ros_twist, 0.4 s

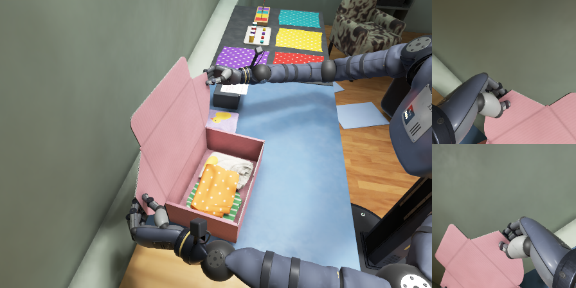R 733 -111 1052, 42 91 1, 90 -42 11, 0, tips 16 46 122, 20 63 123, 3 53 128, -12 53 121, -28 83 110. L 782 366 1052, 58 -81 -7, -81 -58 5, 0, tips 16 -39 123, 22 -52 125, 5 -51 124, -12 -51 121, -27 -56 109. Base. Camera 551 649 1588, 14 -66 -73, -98 -19 -1

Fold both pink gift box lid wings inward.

right_twist: {linear: {x: -0.031, y: 0.011, z: 0.003}, angular: {x: 0.01, y: 0.06, z: -0.14}}
right_gripper: {position: 0.000}
right_thumb: {thumb_x: -0.004, thumb_y: -0.003, thumb_z: 0.003}
right_index: {index_x: 0.000, index_y: -0.005, index_z: -0.004}
right_middle: {middle_x: 0.000, middle_y: 0.000, middle_z: 0.000}
right_ring: {ring_x: 0.000, ring_y: 0.000, ring_z: 0.000}
right_little: {little_x: 0.000, little_y: 0.000, little_z: 0.000}
left_twist: {linear: {x: -0.034, y: -0.004, z: 0.001}, angular: {x: -0.01, y: -0.03, z: 0.07}}
left_gripper: {position: 0.000}
left_thumb: {thumb_x: 0.000, thumb_y: 0.000, thumb_z: 0.000}
left_index: {index_x: 0.000, index_y: 0.000, index_z: 0.000}
left_middle: {middle_x: 0.000, middle_y: 0.000, middle_z: 0.000}
left_ring: {ring_x: 0.000, ring_y: 0.000, ring_z: 0.000}
left_little: {little_x: 0.000, little_y: 0.000, little_z: 0.000}
cmd_vel: {linear: {x: 0.000, y: 0.000}, angular: {z: 0.000}}
